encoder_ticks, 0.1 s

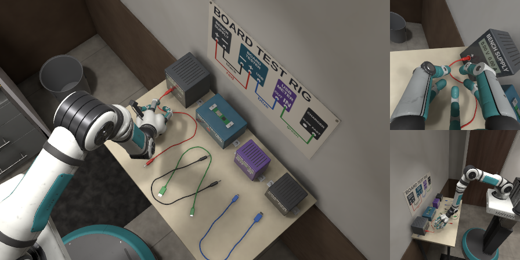R joints -24 65 106 -30 -44 113, 587 329 80, 51 61 -61, 62 -75 -24, 39, tips 0 -28 147, 26 -8 147, 16 22 147, -16 22 147, -26 -8 147. Torso joints 842. Base. Camera 385 -274 1369, 20 33 -92, 85 -53 -1
1775,2786,3253,1703,1544,3335,39,0,-28,147,26,-8,147,16,22,147,-16,22,147,-26,-8,147,842,0,0,2048

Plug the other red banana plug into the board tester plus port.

1846,2789,3218,1427,1553,3419,39,0,-27,147,25,-8,147,16,21,147,-16,22,147,-26,-8,147,842,0,0,2048
